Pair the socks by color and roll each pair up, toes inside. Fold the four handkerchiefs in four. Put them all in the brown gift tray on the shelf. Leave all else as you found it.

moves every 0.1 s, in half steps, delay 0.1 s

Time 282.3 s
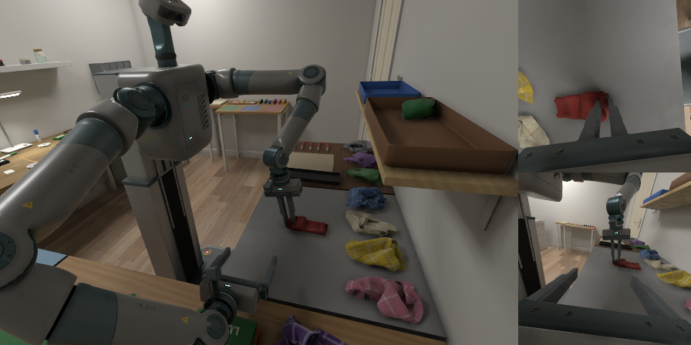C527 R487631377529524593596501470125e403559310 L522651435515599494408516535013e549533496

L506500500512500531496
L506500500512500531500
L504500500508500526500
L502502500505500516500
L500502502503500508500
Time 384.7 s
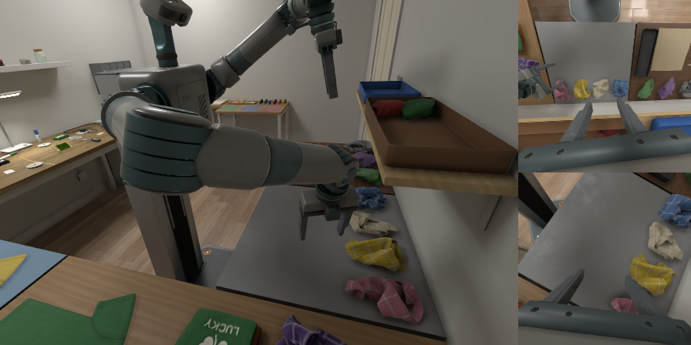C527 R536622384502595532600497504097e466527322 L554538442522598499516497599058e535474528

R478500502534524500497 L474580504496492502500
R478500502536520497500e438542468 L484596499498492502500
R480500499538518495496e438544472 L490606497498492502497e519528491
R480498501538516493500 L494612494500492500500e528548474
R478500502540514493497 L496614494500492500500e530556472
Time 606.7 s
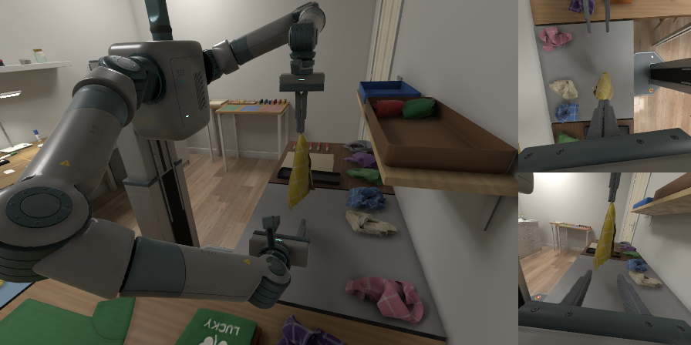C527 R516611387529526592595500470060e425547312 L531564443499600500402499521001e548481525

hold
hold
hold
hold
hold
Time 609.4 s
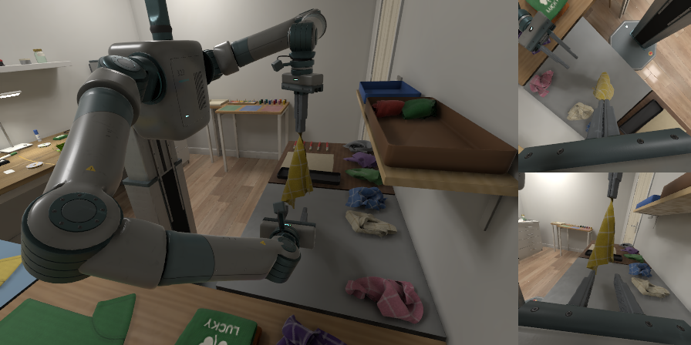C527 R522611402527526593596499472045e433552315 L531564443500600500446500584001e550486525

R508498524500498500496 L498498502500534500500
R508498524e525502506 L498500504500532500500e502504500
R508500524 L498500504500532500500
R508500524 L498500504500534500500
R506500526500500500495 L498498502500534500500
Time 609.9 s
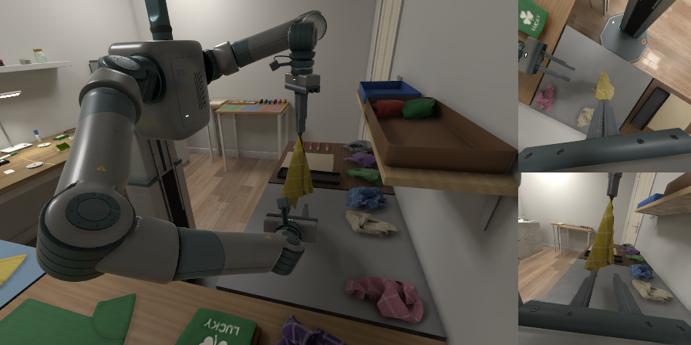C527 R524612406526526593596500473041e437552316 L531564443500600500470500595001e550487525

R506498526 L498498502500534500500
R508500524 L498498502500534500500
R508500522500498500500 L498498502500530500500
R505500520 L498498502498526500500
R503498516 L498498502498520500500
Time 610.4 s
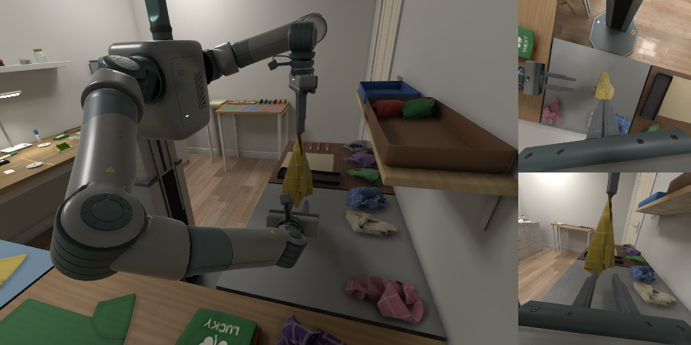C527 R525612411525525593597500474036e440554317 L531564443500600500494500600001e551489525

R501498512 L498498504500514500500
hold
hold
hold
hold
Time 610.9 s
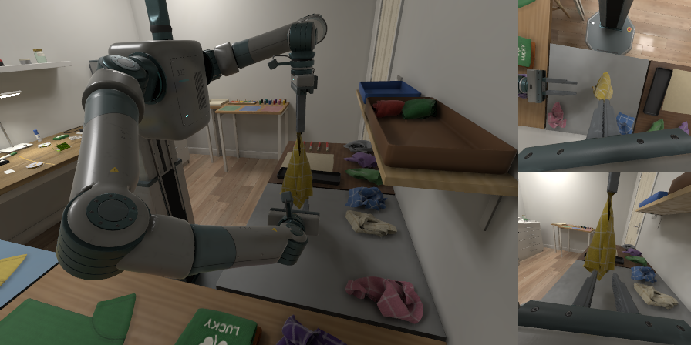C527 R526612412525525593597500474036e441554318 L531564443500600501500499600001e551490525

hold
R498498506500506500497
R497498510500512500500
R493498517498522500500
R489500521498530500500
R488500525500536500500
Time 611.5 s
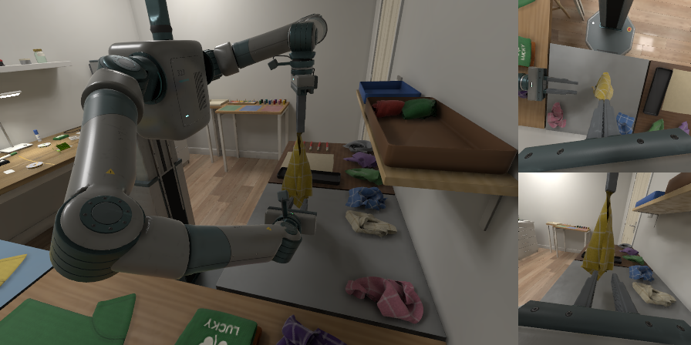C527 R525612414533526591594500466033e435555317 L531564443500600501500499600001e551490525

R488500527500538500497
R488500527500538500500
R488500527500538500500
R488500527500540500500
R488500527500540500500
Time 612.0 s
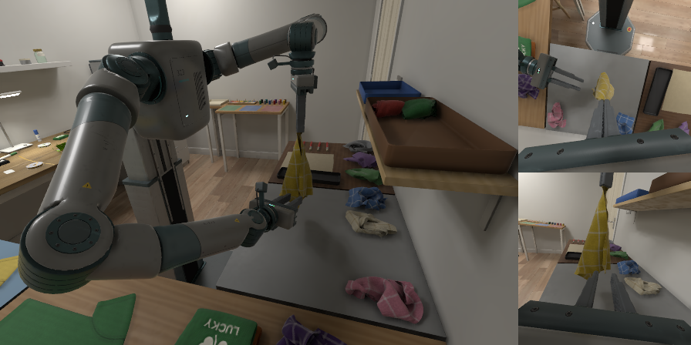C527 R523613419557526578580500440030e422563318 L531564443500600501500499600001e551490525

R490500527500540500500
R494502527500540500497
R504502530500540500500e454598563
R516504531500538500500
R526506528500530500500
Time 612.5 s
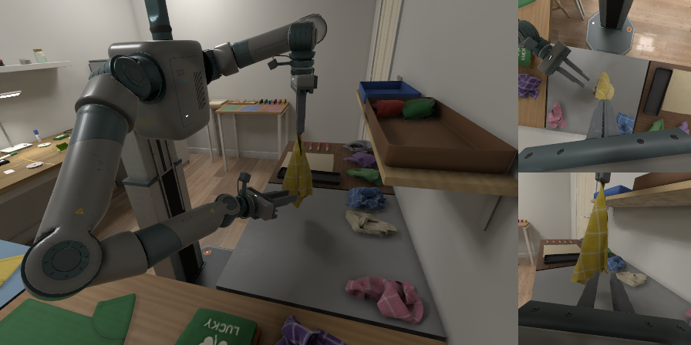C527 R522613425576526559561500421027e412578326 L531564443500600501500499600001e551490525

R532508526500522498500
R532508522
R528508520
R521504517
R515502513
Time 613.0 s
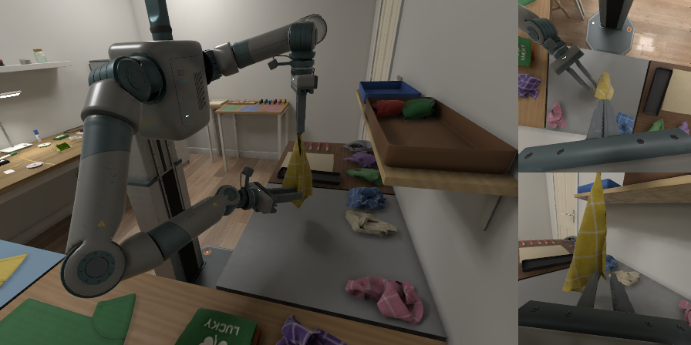C527 R529615430585526547548500412027e414592337 L531564443500600501500499600001e551490525

hold
hold
hold
hold
hold
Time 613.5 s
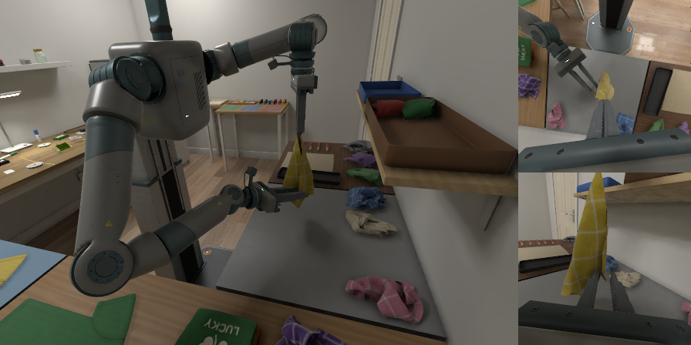C527 R530616431585526547548500412027e415592338 L531564443500600501500499600001e551490525

hold
hold
hold
hold
hold
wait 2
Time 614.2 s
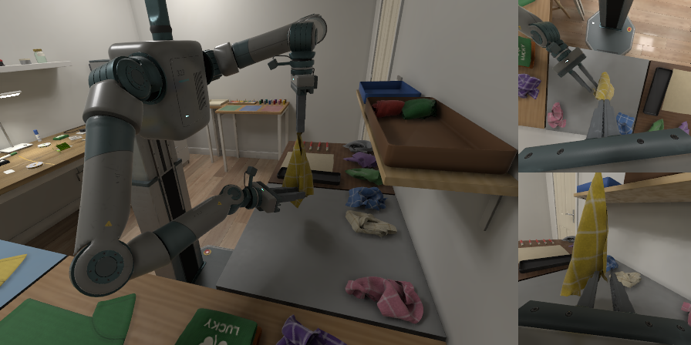C527 R530615431585526547548500413027e415592338 L531564443500600501500499600001e551490525

hold
hold
hold
hold
R498500502
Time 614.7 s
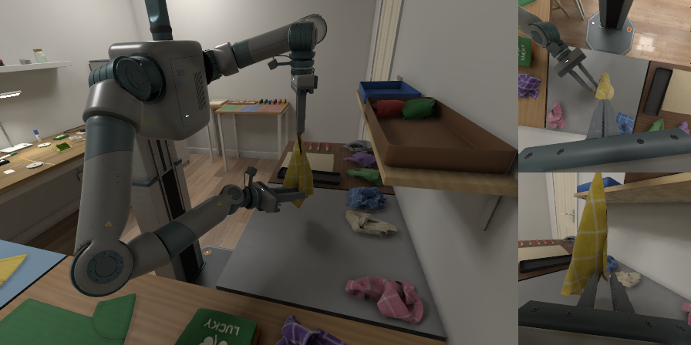C527 R530615431585526547548500413027e415592338 L531564443500600501500499600001e551490525

hold
hold
R502500502
R506504504500500500497
R512508505
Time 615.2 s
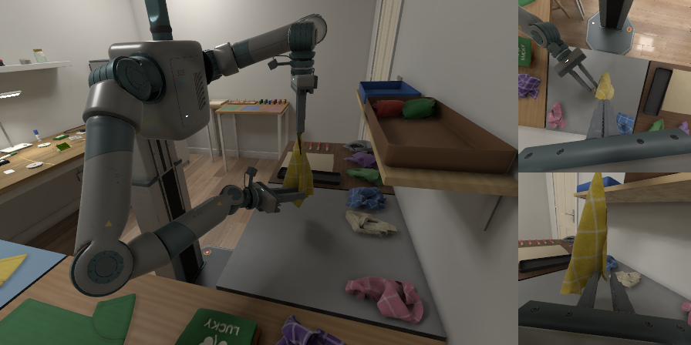C527 R531616431585526547548500412024e416593338 L531564443500600501500499600001e551490525

R516510505500500502493
R516508505
R512506505
R506502504
hold
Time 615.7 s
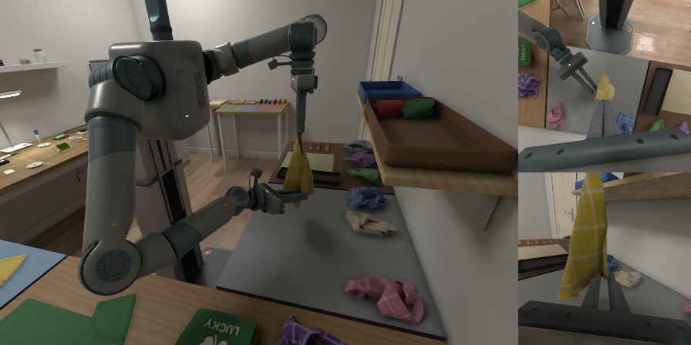C527 R534618432584527547548501412017e418593339 L531564443500600501500499600001e551490525

hold
R498500502500502500491
hold
hold
hold
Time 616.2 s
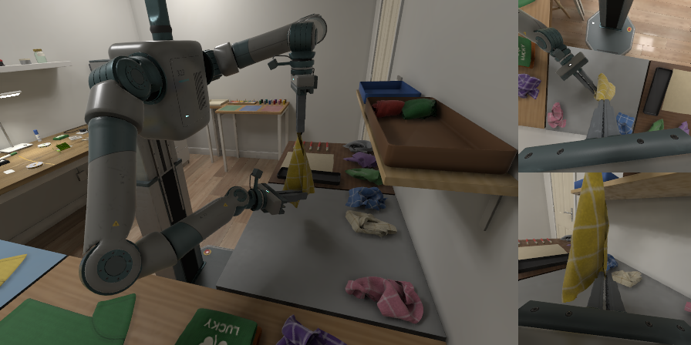C527 R534618432585527546548501412006e418594340 L531564443500600501500499600001e551490525

hold
hold
hold
hold
hold
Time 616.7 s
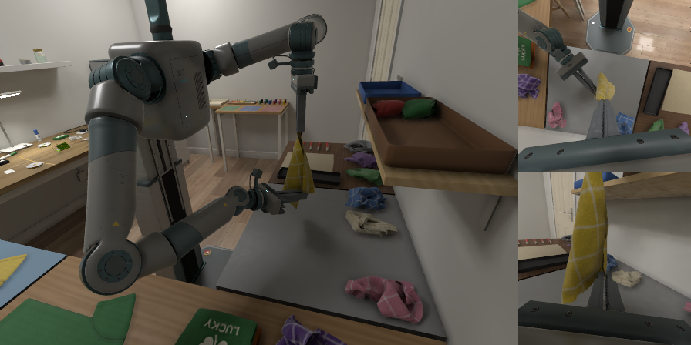C527 R534618432585527546548501412006e418594340 L531564443500600501500499600001e551490525

hold
hold
hold
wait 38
R498498502498500498495
hold
